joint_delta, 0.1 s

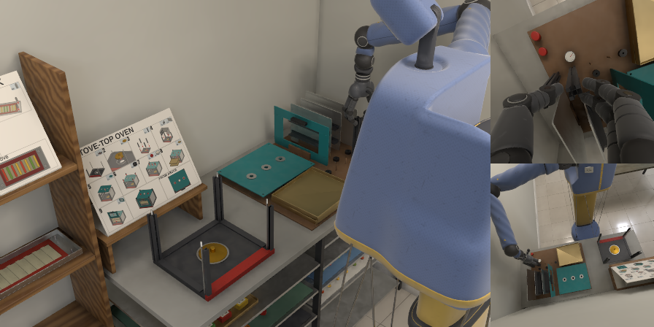R joints 101 72 -123 88 -67 3 40, 667 -713 200, 0 0 -100, 41 91 0, 32, tips 0 -28 177, 15 27 178, -15 27 178. Torso joints 902. Base. Camera -581 1253 1440, 59 -60 -54, -72 -69 -2

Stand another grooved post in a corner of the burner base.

R500500500500500500500480t500512500i500489500m500489500 B500500500
